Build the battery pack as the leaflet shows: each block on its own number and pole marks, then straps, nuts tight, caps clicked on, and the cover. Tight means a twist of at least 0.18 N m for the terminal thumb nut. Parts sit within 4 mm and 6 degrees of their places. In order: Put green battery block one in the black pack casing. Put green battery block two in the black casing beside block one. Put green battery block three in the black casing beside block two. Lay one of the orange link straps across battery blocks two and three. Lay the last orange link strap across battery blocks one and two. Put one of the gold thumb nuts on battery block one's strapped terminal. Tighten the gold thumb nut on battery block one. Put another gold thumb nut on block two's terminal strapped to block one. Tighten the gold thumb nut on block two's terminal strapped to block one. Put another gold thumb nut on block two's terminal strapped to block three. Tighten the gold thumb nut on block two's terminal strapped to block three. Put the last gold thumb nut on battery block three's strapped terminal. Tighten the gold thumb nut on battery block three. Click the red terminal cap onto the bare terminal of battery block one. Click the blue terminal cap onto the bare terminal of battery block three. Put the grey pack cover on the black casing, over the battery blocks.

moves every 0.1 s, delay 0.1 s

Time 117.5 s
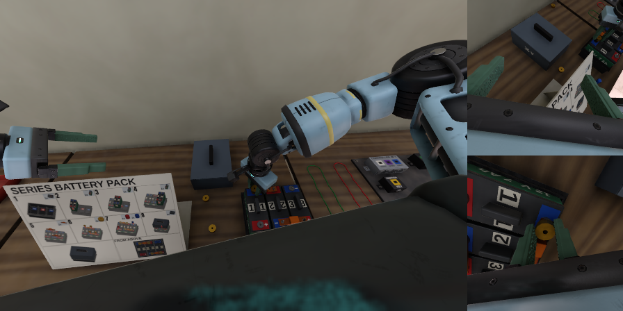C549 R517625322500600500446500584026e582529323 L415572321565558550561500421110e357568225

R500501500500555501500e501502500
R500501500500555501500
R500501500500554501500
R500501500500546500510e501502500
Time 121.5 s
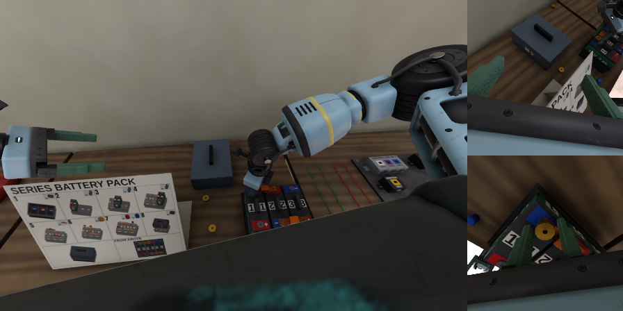C549 R516625322500600500539500592034e583531323 L415572321565557550561500421110e357568225

R500500500500446499500
R500500500500446500500e498496500
R500499500500446500500
R500500500500454499483
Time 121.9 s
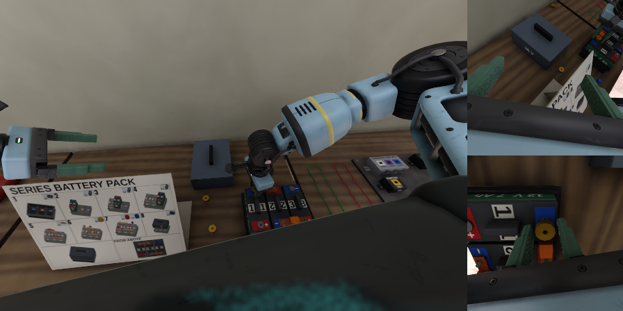C549 R517625321500600500470500595034e583529323 L415572321565558550561500421110e358568225

R500500500500491500500
R500500501500531501500e500500500
R500500501500550501500
R500500500500550500500
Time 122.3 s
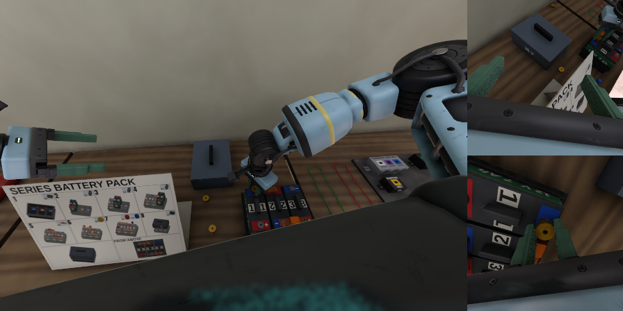C549 R517625321500600500446500584026e582529323 L415572321565558550561500421110e358568225

R500500500500532500500
hold
hold
hold
